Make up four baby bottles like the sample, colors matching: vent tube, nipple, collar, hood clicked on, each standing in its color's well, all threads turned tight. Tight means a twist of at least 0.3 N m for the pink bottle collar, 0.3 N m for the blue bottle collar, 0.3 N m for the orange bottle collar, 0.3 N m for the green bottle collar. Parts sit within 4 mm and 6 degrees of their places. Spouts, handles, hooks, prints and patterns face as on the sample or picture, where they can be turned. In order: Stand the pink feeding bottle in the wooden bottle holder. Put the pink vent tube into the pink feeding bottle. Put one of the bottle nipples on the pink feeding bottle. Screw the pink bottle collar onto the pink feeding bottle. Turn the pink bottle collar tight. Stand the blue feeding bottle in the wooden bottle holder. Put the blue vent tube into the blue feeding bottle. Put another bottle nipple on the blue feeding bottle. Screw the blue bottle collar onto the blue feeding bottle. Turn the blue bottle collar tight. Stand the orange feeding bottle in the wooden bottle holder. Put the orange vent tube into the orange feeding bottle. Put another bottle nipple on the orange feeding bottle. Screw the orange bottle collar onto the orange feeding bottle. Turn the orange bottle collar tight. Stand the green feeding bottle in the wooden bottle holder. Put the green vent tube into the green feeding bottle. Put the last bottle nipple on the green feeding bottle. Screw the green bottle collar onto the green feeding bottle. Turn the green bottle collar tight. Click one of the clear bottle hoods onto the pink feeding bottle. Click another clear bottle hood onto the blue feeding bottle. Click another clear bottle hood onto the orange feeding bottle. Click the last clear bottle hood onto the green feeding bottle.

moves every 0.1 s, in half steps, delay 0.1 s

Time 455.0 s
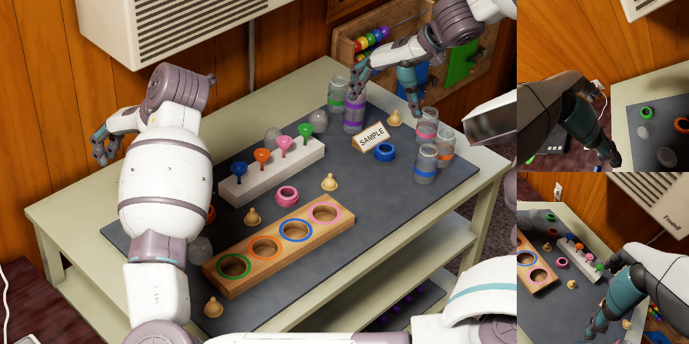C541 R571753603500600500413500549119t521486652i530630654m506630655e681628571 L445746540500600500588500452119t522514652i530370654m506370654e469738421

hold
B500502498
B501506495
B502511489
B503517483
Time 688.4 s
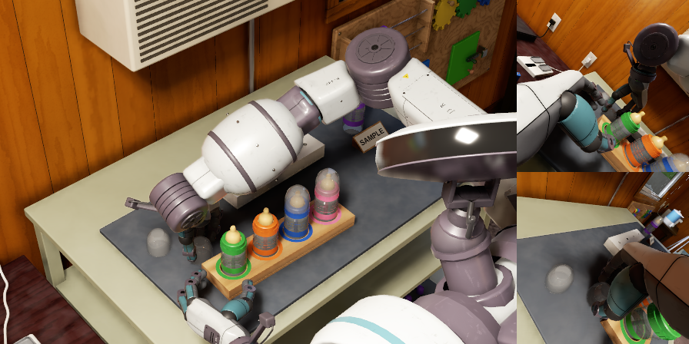C541 R473802548500600501536499593043t522524653i530588655m506588654e559705562 L484794509518523596598500481069t521487653i530398655m506397655e465796346

R500418500500480500500t500506499i500496499m500497499e524442507
R504406499500474500500m500497500e530432508
R510400500500470500500e548426513
R524406499500468498500e559440516
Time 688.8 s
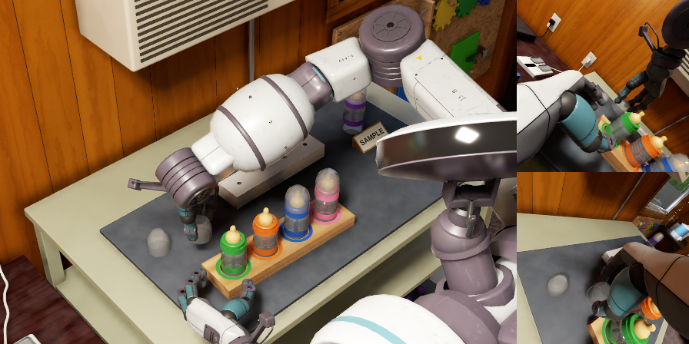C541 R474784548500600501519499598042t521525653i530587654m506587654e565692564 L485794509519523596598500481069t521487653i530398655m506397655e465797346

R537408501500470500500e571438518
R555424499498470500500e586446521
R571436498498470500500
R583448495500470500500
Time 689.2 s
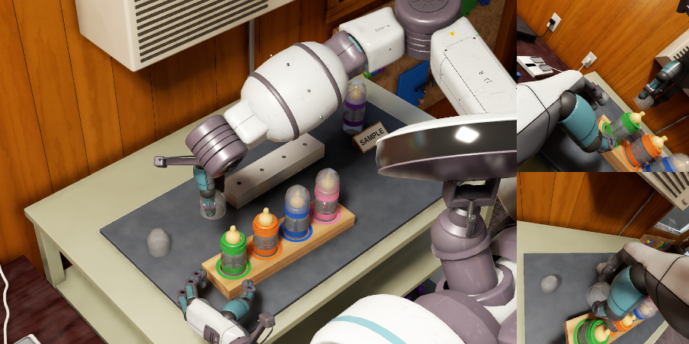C541 R484767548499600501497499600042t521525653i530587654m506587655e583680569 L484793509519523596598500481069t521487653i530398655m506397655e465796346

R593466495500470500500
R593480495498470498500e618490518
R579502498498474498500e603496513
R559518498500478498500
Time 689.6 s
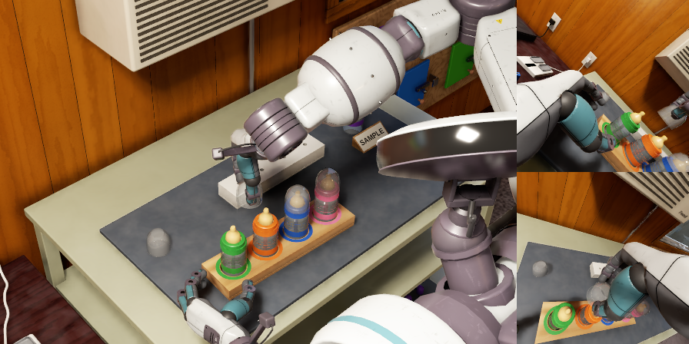C541 R502763546499600500476499597042t521525653i530587654m506587655e606678573 L485793509519523596598500481069t521487653i530398655m506397655e465796346

R532518497500488500500
hold
R500502500498500498500
hold
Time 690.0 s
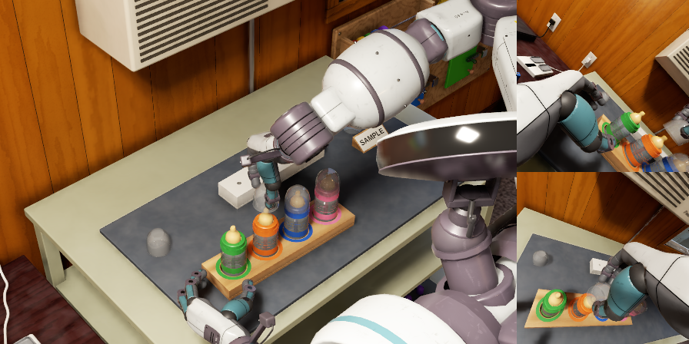C541 R506765546500600500470500596042t521525653i530587654m506587655e611679574 L484794509518523596598500481069t521487653i530398655m506397655e465796346

hold
R500522498t501508499i500496499m500497499
R501542496t502516497i499490498m500495498
R501550496t503525494i499484496m500491497
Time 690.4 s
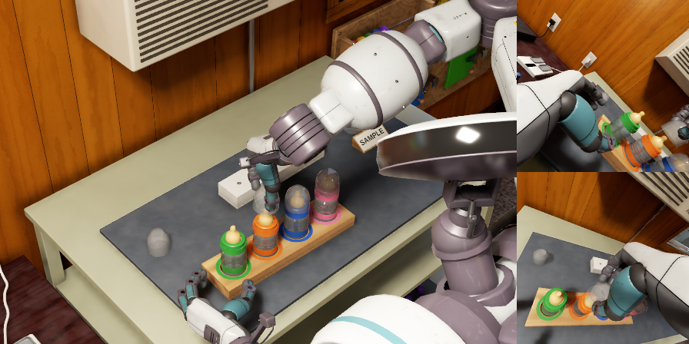C541 R507769545500600500470500595041t522526653i530587654m506587654e610682574 L485794509518523596598500481069t521487653i530398655m506397655e465796346

R502542498t503527494i499483496e491518504
R502532500i500483496m501491497
R500522500
R500516500
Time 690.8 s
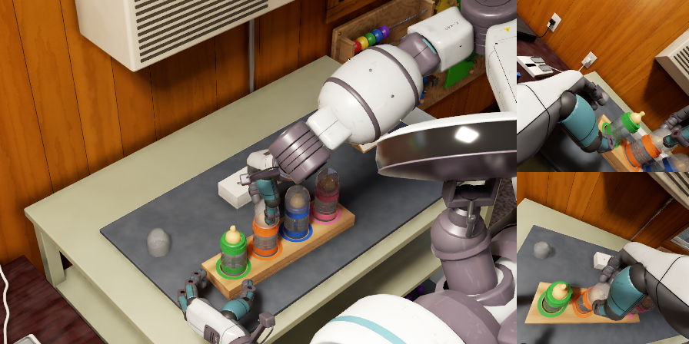C541 R507776545500600500470500595039t522527653i530586654m506587654e608685575 L485793509518523596598500481069t521487653i530398655m506397655e465796346

R500514500
hold
hold
hold
R500512500
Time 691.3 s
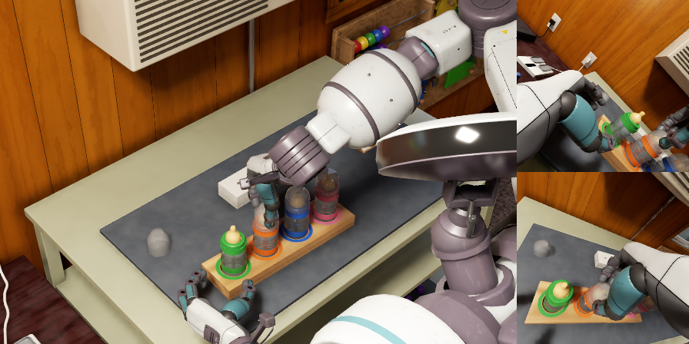C541 R507778545500600500470500596039t522527653i530586654m506587654e608686575 L485793509518523596598500481069t521487653i530398655m506397655e465796346

R500518500
R502522500500500500500
R502526502
hold
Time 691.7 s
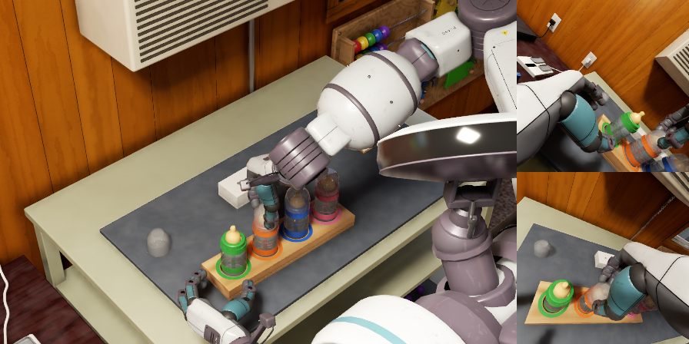C541 R506779545499600500470499596039t522526653i530586654m506587654e608687575 L485793509518522596598500481069t521487653i530398655m506397655e465796346

R502522502
R502510502e498494498
R502496502
R500486500
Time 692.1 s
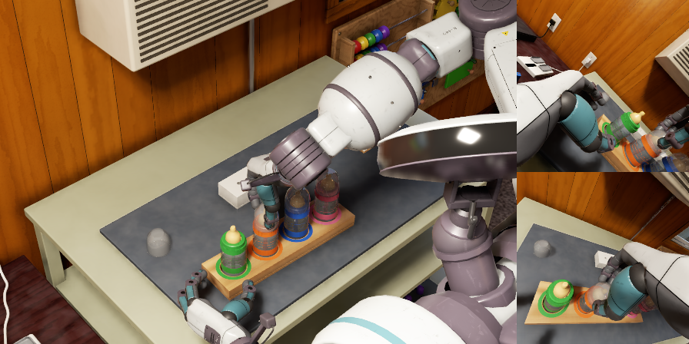C541 R507778545500600500470500596039t522527653i530586654m506587654e608686575 L485794509518523596598500481069t521487653i530398655m506397655e465796346

R500478500
R500482500
hold
hold
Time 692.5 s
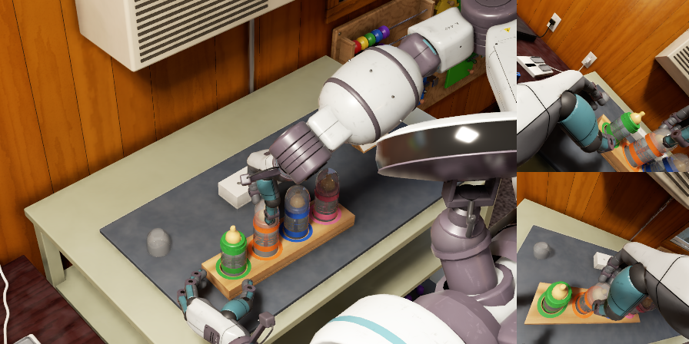C541 R507775545500600500470500596039t522527653i530586654m506587654e609685575 L485793509518523596598500481069t521487653i530398655m506397655e465796346

hold
R500498500
hold
hold
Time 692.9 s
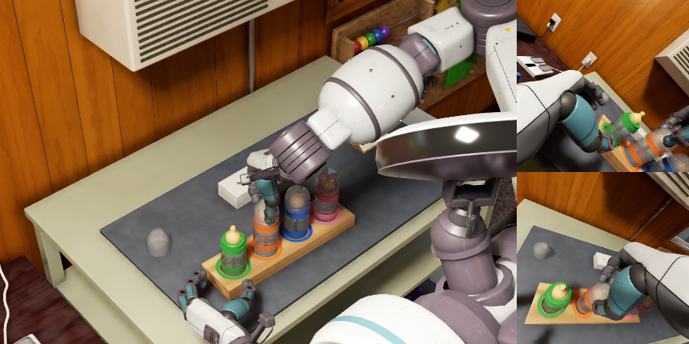C541 R507775545500600500470500596039t522527653i530586654m506587654e609685575 L485794509518523596598500481069t521487653i530398655m506397655e465796346

R500498500
hold
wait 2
R500514500t501514497i499491498m500495499
R500524500t501500500i500499500m500499500
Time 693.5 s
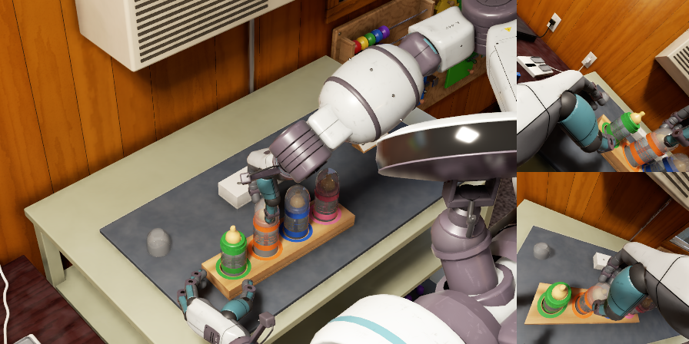C541 R507776545500600500470500596040t522526653i530586654m506587654e608685575 L485793509518523596598500481069t521487653i530398655m506397655e465796346

R500520500t500499500i500501500m500501500
hold
Rt499500500i500501500m500501500
Ri500501500m500501500
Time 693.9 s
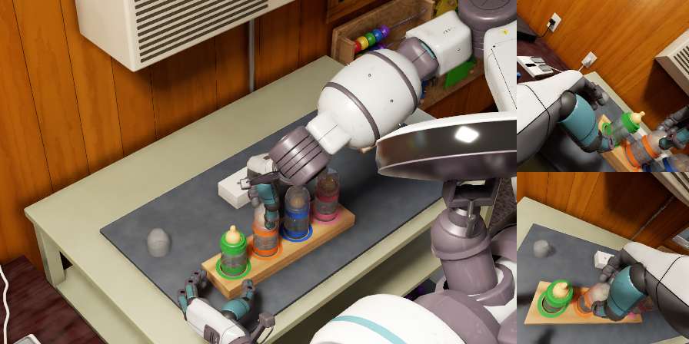C541 R507778545500600500470500596044t522524653i530588655m506588654e608687575 L485793509518523596598500481069t521487653i530398655m506397655e465796346

Rt500496500i500505500m500505500
R498496500t500492500i500511500m500509500
R490462502500496500500t500490500i500512500m500511500e505472495
R474430503500490500500t500490500i500511500m500511500e504456491
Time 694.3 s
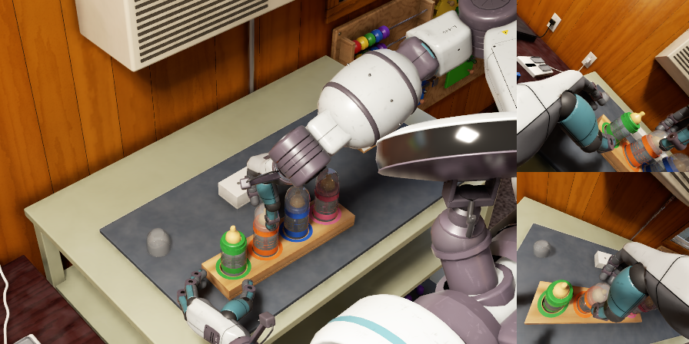C541 R506776546500600500469500595060t522517653i530598655m506597654e608685575 L485794509518523596598500481069t521487653i530398655m506397655e465796346

R438438509500478500500m500508500e481466490
R404474512500470500500t500497500e454492493
R387506517500466500500e440504494
R383516518500466502500e438512495
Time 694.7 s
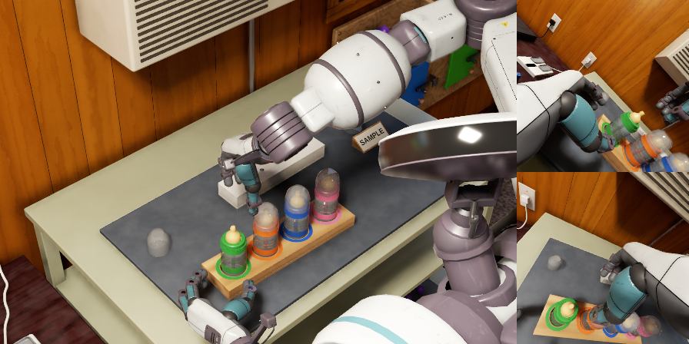C541 R489768548501600500452500588073t521511653i530604655m506605654e601681573 L485794509518523596598500481069t521487653i530398655m506397655e466796346

R385518516500466502500e438518495
R386520513500464502500e435524493
R391532515500464502500e437530493
R397546513499466504500e439538492
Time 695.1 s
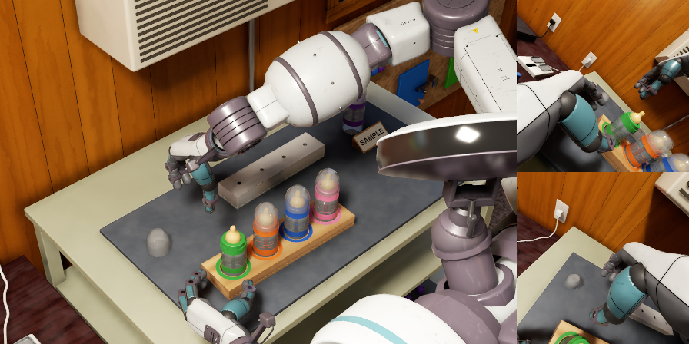C541 R463773552502600500430501571073t521511653i530604655m506605654e587685571 L485793509518523596598500481069t521487653i530398655m506397655e466796346

R411568512499466504500e448548494
R431586510501466504500e458556496
R457592507501468504500e471562500
R478580503501474504500e488550502
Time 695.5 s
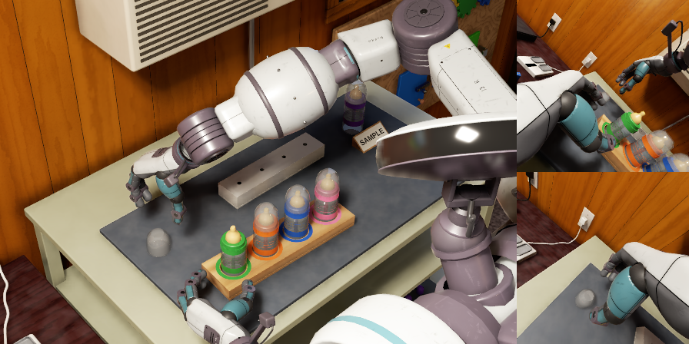C541 R451788553501600500417501555073t521511653i530605655m506605654e577695570 L484794509518523596598500481069t521487653i530398655m506397655e465796346

R494550501500486502500e501532504
R500522498e500518502
Re502508502
hold
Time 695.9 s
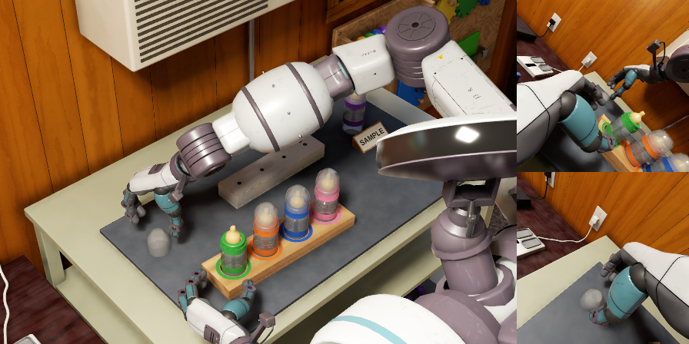C541 R450794553500600500413500550073t521511653i530605655m506605654e576699570 L485793509518523596598500481069t521487653i530398655m506397655e465796346

R500504500t500503500i499498500m500498500
R500520500t500506500i499495500m500495500
R500538498
R500546498t500505500i500495500m500495500e494522499
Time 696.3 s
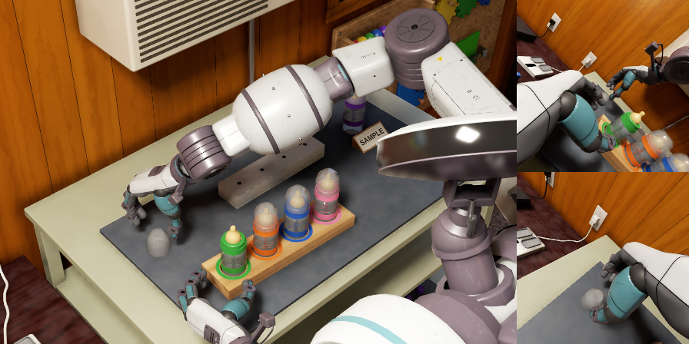C541 R450798553500600500413500550064t522516653i530600655m506601654e576702570 L485794509518523596598500481069t521487653i530398655m506397655e465796346

R498540500t500504500i500495500m500495500
R500526500i500495500m500495500
R502516498t500503500i500495500m500495500
R500504500t500504500i500495500m500495500
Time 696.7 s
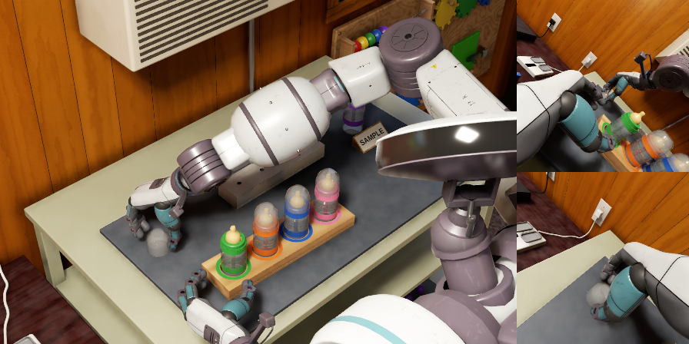C541 R450804553500600500413500550055t522519653i529595655m506595654e575705570 L485794509518523596598500481069t521487653i530398655m506397655e465796346

Rt500504500i500495500m500495500
Rt500504500i500495500m500495500
Rt500504500i500495500m500495500
Rt500504500i500495500m500495500
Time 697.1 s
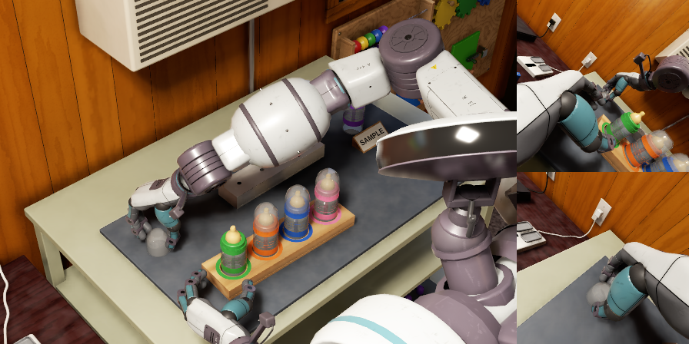C541 R450804553500600500413500550045t522523653i529589655m506589654e575705570 L485794509518523596598500481069t521487653i530398655m506397655e465796346

Rt500499500i501500500m500495500
R500502500t500501500i500498500m499500500
Rt500506499i500496499m500500499
Rt500508499
Ri500496499m500499500
Rt500506499
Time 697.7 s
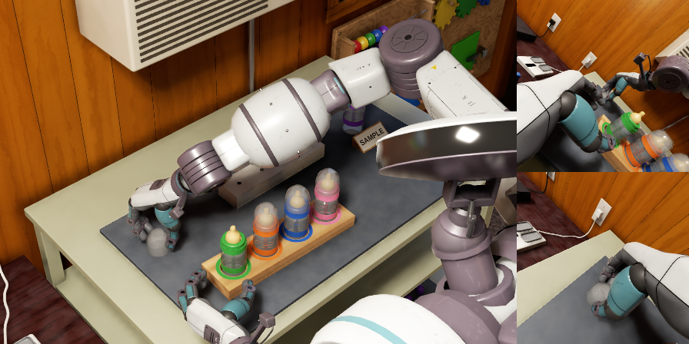C541 R450804553500600500413500550042t521524653i530587655m506587654e574706570 L485794509518523596598500481069t521487653i530398655m506397655e465796346

Rm500498500
R504486497
R511460494e517472505
R524434489e528454506
R543420479e543446509
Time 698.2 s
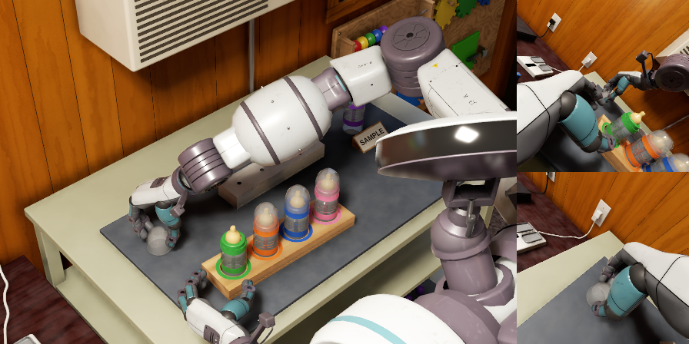C541 R451799552500600500413500550042t521524653i530587655m506587654e577701571 L484794509518523596598500481069t521487653i530398655m506397655e465796346

R557418472e555448511 Le498500500
R563422469e559450510 Le500502500
R565426468e561448508
R566426466e560454506
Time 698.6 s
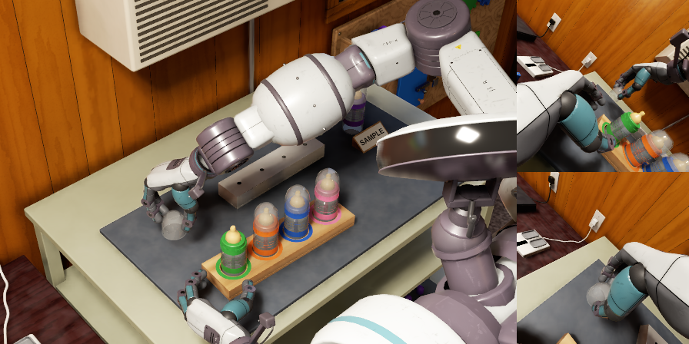C541 R463783547499600501413499550042t521524653i530587655m506587654e589690573 L485794509519523596598500481069t521487653i530398655m506397655e465796346

R568426465e562454503
R568426465e559454500
R570432463498502498500e559458498
R574438462e563462497
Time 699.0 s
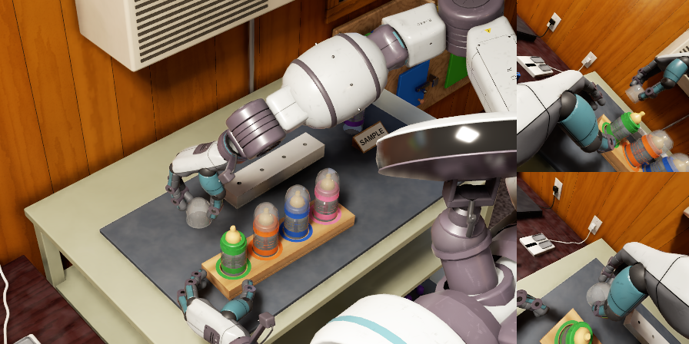C541 R477768539499600500413499550042t521524653i530587655m506587654e602681573 L485794509519523596598500481069t521487653i530398655m506397655e465796346

R568468465e553478499
R552510475e533502503
R532532485
R511524496
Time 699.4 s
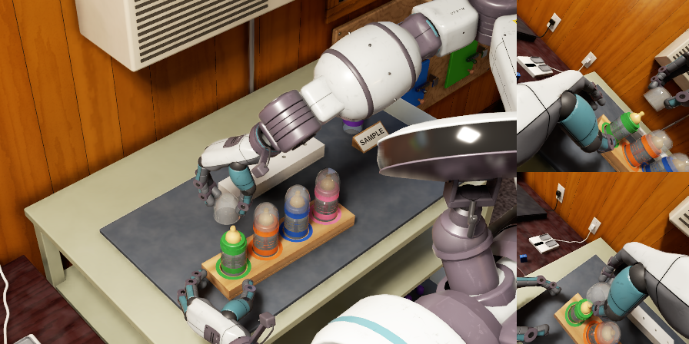C541 R489764533499600500414499551042t521524653i530587655m506587654e610681574 L485793509518523596598500481069t521487653i530398655m506397655e465796346

hold
hold
hold
R502522500t501512499i500492499m500496499 L500500500
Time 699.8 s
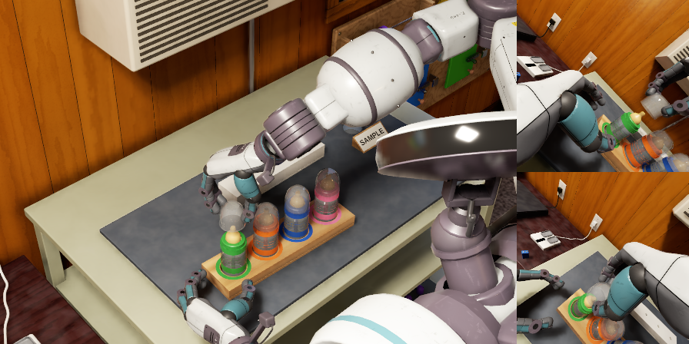C541 R490765532500600499414500551042t521524653i530587655m506587654e610681574 L485793509518523596598500481069t521487653i530398655m506397655e465796346

R502544502t502521496i500486497m501493498
R500550502t502528493i499482495m501491497e489526504
R498540500i499482495e488518502
R500528498t502528493i499481495m500490497
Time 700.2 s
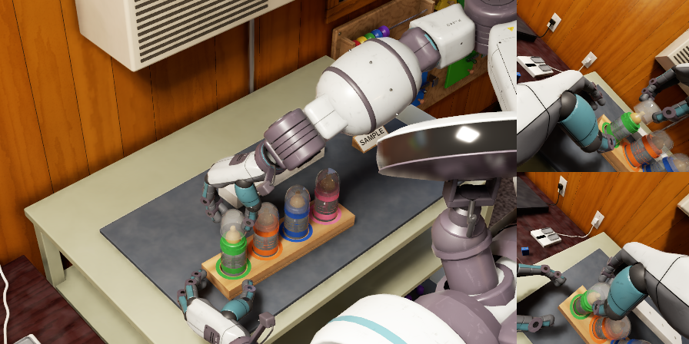C541 R490773533500600499414500551039t522526653i530586655m506586654e608685575 L484794509518523596598500481069t521487653i530398655m506397655e465796346

R502522500m500489497
R502516500
R500516502
hold
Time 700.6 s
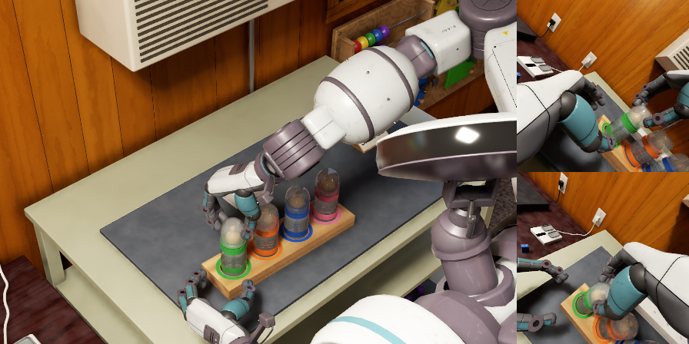C541 R490778532500600499414500551039t522526653i530586655m505586655e608688575 L485793509518523596598500481069t521487653i530398655m506397655e465796346

R500504500
hold
hold
R500512500
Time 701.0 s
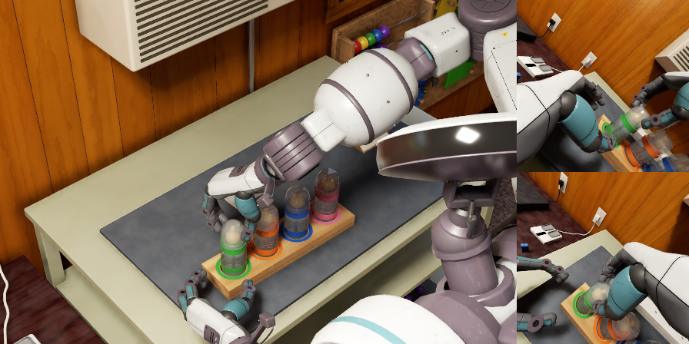C541 R490778532500600500414500551039t522526653i530586655m505586655e608688575 L485793509518523596598500481069t521487653i530398655m506397655e465796346

R500520500
R500524500
R500526502
R500528502
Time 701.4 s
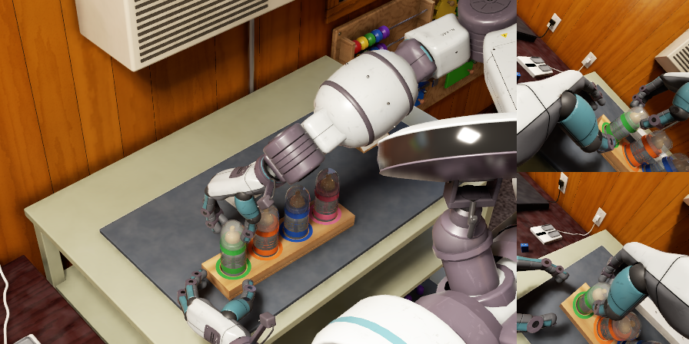C541 R490779532499600500414499551039t522526653i530586655m505586654e608689575 L485793509518522596598500481069t521487653i530398655m506397655e465796346

R502524502
R502512502e500500500
R500498502e500492498
R500488500e502488498
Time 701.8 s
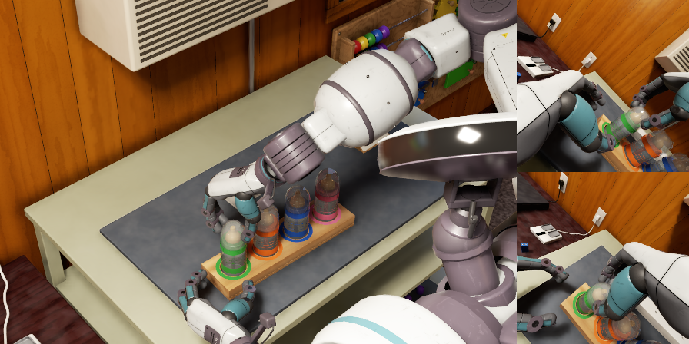C541 R490778533500600500414500551039t522526653i530586655m505586655e608688575 L485793509518523596598500481069t521487653i530398655m506397655e466796346

R500480500e504488497
R502482500e504488497
hold
R500498500
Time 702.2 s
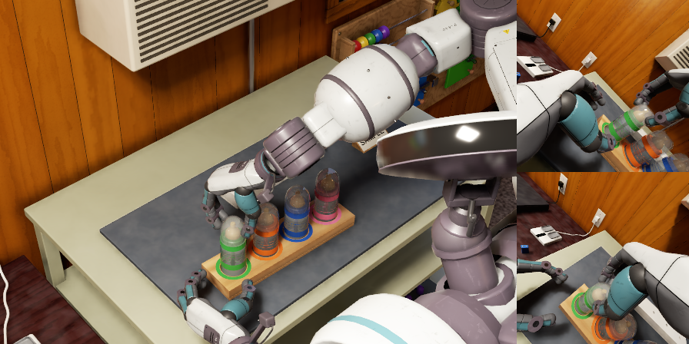C541 R490775532500600500414500551039t522526653i530586655m505585655e608686575 L485793509518523596598500481069t521487653i530398655m506397655e466796346

hold
hold
hold
R500512500t501520496i500487497m501493498
R500522500t500506499i500496499m500498499
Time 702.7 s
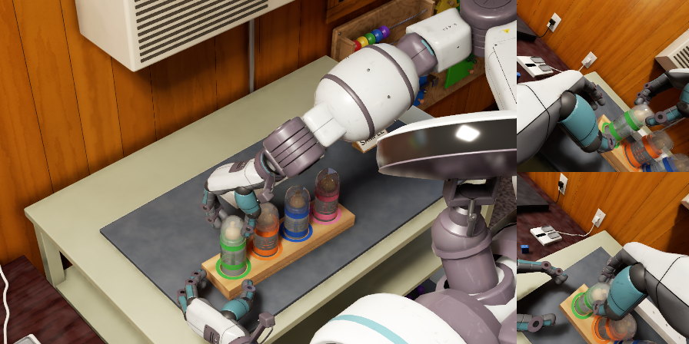C541 R490775533500600499414500551039t522526653i530586655m505585655e608687575 L484794509518523596598500481069t521487653i530398655m506397655e466796346

R500518500t500499500i500501500m500501500
hold
Ri500501500m500501500
Rt500499500m500501500
Rt500497500i500503500m500504500
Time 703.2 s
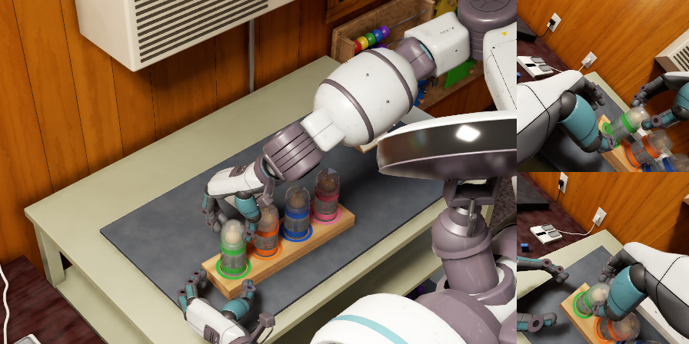C541 R490778532500600499414500551044t522523653i530588655m505587655e608688575 L485793509518523596598500481069t521487653i530398655m506397655e466796346

R500496500t500494500i499509500m500510500
R500466500t500491500i499512500m500511500
R500432500t500491500i500511500m501511500e512458491
R502412498t500491500i500509500m501509500e516448489
